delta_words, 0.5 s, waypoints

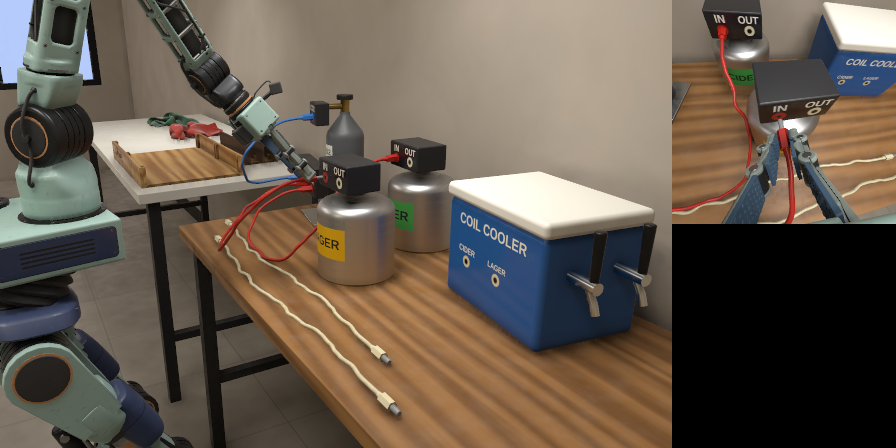R -74 298 1243, 65 75 10, 46 -28 -84, 17. Base. Camera 542, 0 32 95, 100 1 0

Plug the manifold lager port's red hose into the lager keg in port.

R right 11 away 6 ccw 1 close 16
